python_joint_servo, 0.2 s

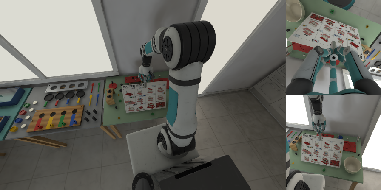R joints 2 19 110 1 51 -48, 551 -17 1171, -1 1 -100, 70 71 0, 17, tips 0 -15 146, 16 -5 147, 10 14 146, -10 14 147, -15 -4 146. Torso joints 860. Base. Camera 10 167 1794, 54 -16 -83, -28 -96 0
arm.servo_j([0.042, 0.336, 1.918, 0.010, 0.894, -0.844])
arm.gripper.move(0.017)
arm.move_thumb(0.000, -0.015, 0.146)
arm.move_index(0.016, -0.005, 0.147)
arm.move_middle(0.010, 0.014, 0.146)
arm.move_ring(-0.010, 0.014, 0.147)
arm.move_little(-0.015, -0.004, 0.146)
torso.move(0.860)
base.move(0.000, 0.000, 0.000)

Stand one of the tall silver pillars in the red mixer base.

arm.servo_j([0.097, 0.424, 1.758, -0.004, 0.960, -0.882])
arm.gripper.move(0.003)
arm.move_thumb(0.000, -0.003, 0.139)
arm.move_index(-0.002, 0.003, 0.136)
arm.move_middle(0.000, -0.001, 0.136)
arm.move_ring(0.002, -0.001, 0.136)
arm.move_little(0.003, 0.000, 0.136)
